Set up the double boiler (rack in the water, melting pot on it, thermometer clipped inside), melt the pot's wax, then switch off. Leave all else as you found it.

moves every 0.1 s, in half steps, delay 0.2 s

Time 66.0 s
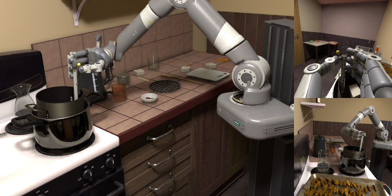C522 R432590555457499410410492543018t500477675i530518678m500519678r470519678e536532588

R504516497
R500516500
R498518500
R498518500
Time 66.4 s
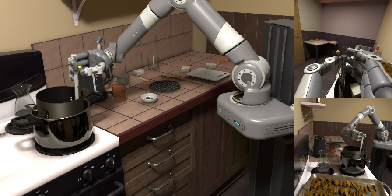C522 R433593554457499410410492543018t500477675i530518678m500519678r470519678e535533588

R498516500
R498514500
R500510500
R500504500
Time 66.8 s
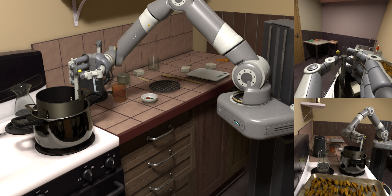C522 R432597554457499410410492543018t500477675i530518678m500519678r470519678e534535589

hold
hold
R500506500
R498514500
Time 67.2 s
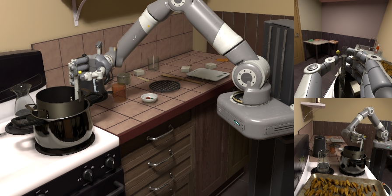C522 R432597554457499410410492543018t500477675i530518678m500519678r470519678e533535589

R498518500
R498518500
R500516500
R500514500
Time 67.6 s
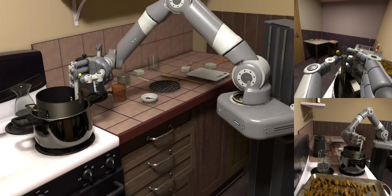C522 R432601554457499410410492543018t500477675i530518678m500519678r470519678e532537590

R498516500
R498516500
hold
hold
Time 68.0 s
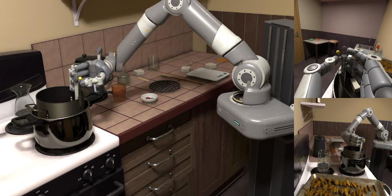C522 R432604554457499410410492543018t500477675i530518678m500519678r470519678e531539591

hold
R500504500
R500506500
hold
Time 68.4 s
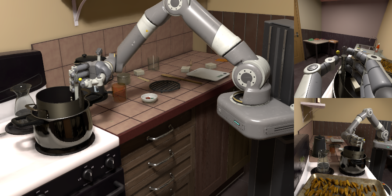C522 R432604554457499410410492543018t500477675i530518678m500519678r470519678e530539591

hold
Rt500514495i500492497m500492497r500493497
Rt500501500i500499500m500499500r500500501
Rt500498500i500501500m500502500r500502500
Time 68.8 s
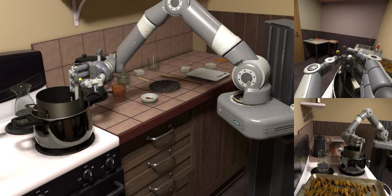C522 R432604554457499410410492543019t500477675i530519678m500519678r470519678e530539591

Rt500498500i500503500m500503500r500503500
Rt500497500i500504500m500504500r500504500
Rt500494500i500509500m500507500r500507500
Rt500494500i500507500m500507500
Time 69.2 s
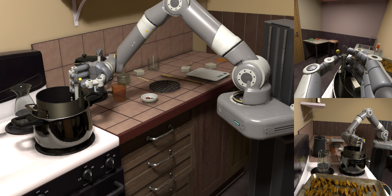C522 R432605554457499410410492543024t500474676i530522678m500522678r470522678e530539591

Rt500497500m500505500r500505500
Rt500499500
hold
hold
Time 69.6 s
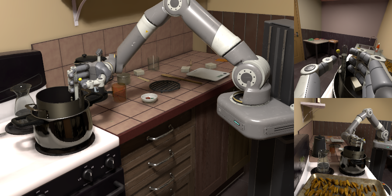C522 R432605554457499410410492543036t500469676i530528678m500528678r470528678e530539591

hold
R504496510t500495500i500505500m500505500r500505500
R510490521
R518488536t500496500i500504500r500504500
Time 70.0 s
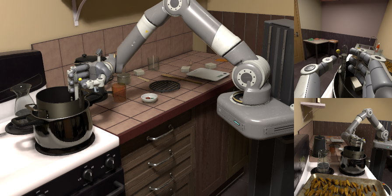C522 R432605555457499410410492543037t500469676i530529678m500529678r470529678e531539592

R523486543t500505500i500495500m500495500r500495500
R530482544508496497500t500505500i500495500m500495500
R535480539515492495500t500505500i500495500m500495500
R533476515523488494500t500503499r500498499
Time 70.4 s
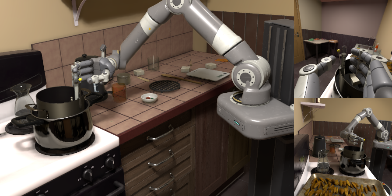C522 R437601564458502409409492542037t500469676i530529678m500529678r470529678e535537594

R529480491529486491500t500510498i500495499m500495499r500495499
R525480478533484488500t500503499i500498499m500499499r500498499
R524480476533484488500t500508498i500495499m500496499r500495499
R525480478533484490500t500497501i500501500m500500501r500501500
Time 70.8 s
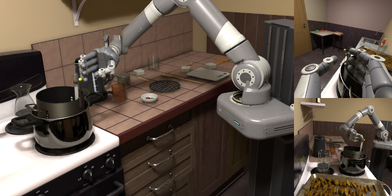C522 R445597563469526409405491529027t500475675i530525677m500525677r470525677e540529588

R525480478533484490500i500501501r500501501
R525480478533486490500m500501501r500502501
R525480478533486490500
R525480478531484489500
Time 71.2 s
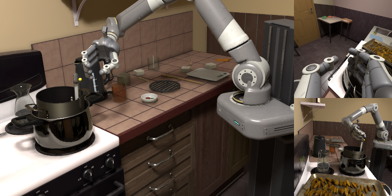C522 R450593558482550415402492517029t500473676i530526678m500525678r470525678e546522580

R524480476531484489500
R524482476533484488500
R525480478533484490500
R525480478531486491500
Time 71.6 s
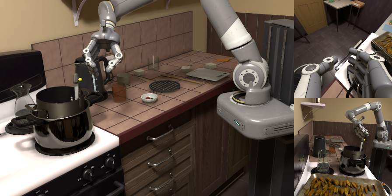C522 R456589554496570429400498504030t500473676i530526678m500525678r470525678e549518572

R524482476531486489500
R524486474533484488500
R524486474533484490500
R522492476533484492500
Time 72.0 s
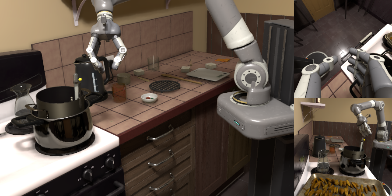C522 R461586550507583445400505494030t500473676i530526678m500525678r470525678e552516565

R522496476534484494500
R522504476532484495500
R520508476532484497500
R518514477534484498500
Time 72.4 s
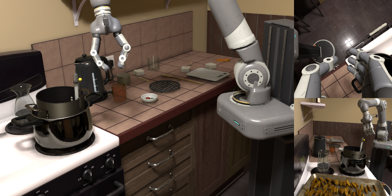C522 R467586545516594469402512485030t500473676i530526678m500525678r470525678e554515559

R518520477535486500500
R518526477533486503500
R516532477533484505500
R515540479533486505500
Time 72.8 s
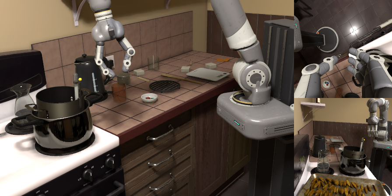C522 R471591540517598499404517477030t500473676i530526678m500525678r470525678e556513553

R513544480534486507500
R511548480532486511500
R509554480533486513500
R509560482531486513500
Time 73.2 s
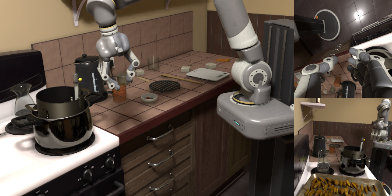C522 R474601536510596525406517471030t500473676i530526678m500525678r470525678e559513548

R507568483529486515500
R506572485529484517500
R506576485529484517500
R504580485528486520500
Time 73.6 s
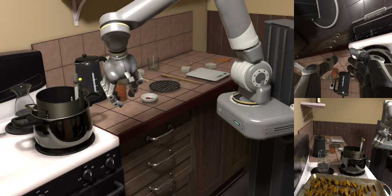C522 R475616533495588547408514464030t500473676i530526678m500525678r470525678e558513542

R502584488526486522500
R502588489524484522500
R500592490524484520500
R498592490526484520500e452544443
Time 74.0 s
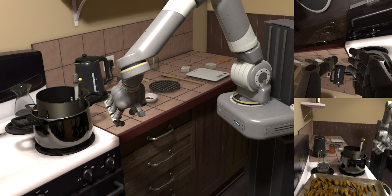C522 R475632531478577560410508457030t500472676i530526678m500525678r470525678e553517533

R499592492524484522500
R499594492524482522500
R499594492524482522500
R499594492524484522500
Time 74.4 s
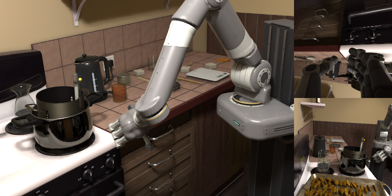C522 R474655529457557570416503446030t500472676i530526678m500525678r470525678e542529518

R499592492524484522500
R499590494524484522500
R499586496524486522500
R496584499524486520500
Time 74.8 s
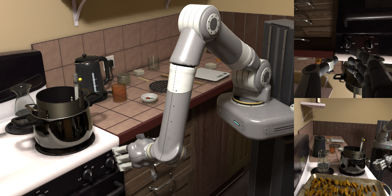C522 R473672527443539572422500438030t500472676i530526678m500525678r470525678e535551497

R490582502521486519500e493634432
R484560513516488513500e491602461
R476530524509494507500
R479508522503498504500
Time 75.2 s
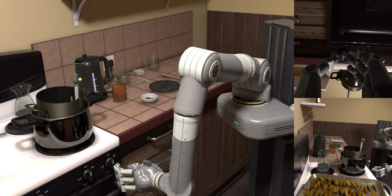C522 R470689528431518570428501430030t500472676i530526678m500525678r470525678e533578483

R492502512
hold
R500500500
hold
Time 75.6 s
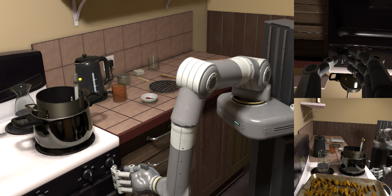C522 R468690530431517570429500430030t500472676i530526678m500525678r470525678e532581483

hold
R488500514
R474500529t500503500i500497500m500497500r500497500
R469502534t500505499i500497499m500497499r500498499
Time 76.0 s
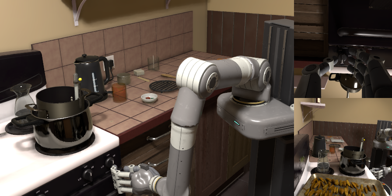C522 R466690532431517570429500430030t500473676i530526678m500525678r470525678e531581483

R473500531t500503500i500497500m500498500r500498500
R478500524t500505498i500496499m500496499r500497499
R481500519t500500501i500499500m500499500r500499500
R488500512
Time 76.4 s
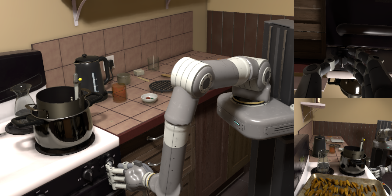C522 R461690538431517570429500430023t500476675i530522678m500522678r470523678e528581486

Rt500498501m500501500
hold
Rt500504500i500497500m500497500r500497501
Rt500505500i500496500m500496500r500491501
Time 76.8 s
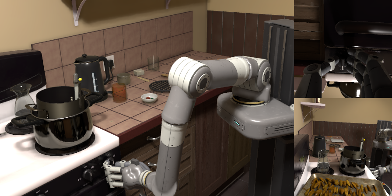C522 R459690540431517570429500430023t500475676i530522678m500522678r470522677e527581487

Rt500505500i500496500r500496500
Rt500505500i500496500m500496500r500499500
Rt500505500i500496500m500496500r500501499
Ri500496500m500496500
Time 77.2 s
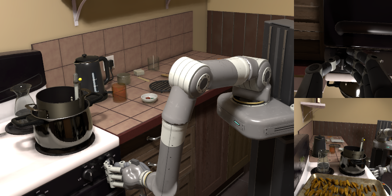C522 R459690539431517570429500430014t500480676i530518678m500518678r470519679e527581487

Rt500504499i500499500m500499500r500496499
Rt500504498r500495499
Rt500506497i500498499m500498499r500493498
Rt500507497m500497499r500492498
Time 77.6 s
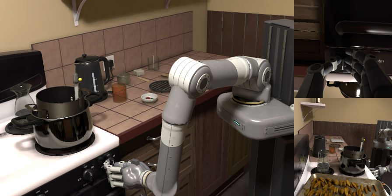C522 R459690539431517570429500430009t500483676i530515678m500515678r470520678e527581487

Ri500497499
Rt500508497m500497499
Rt500509497i500498499r500491498
R500500502498500500500t500510496
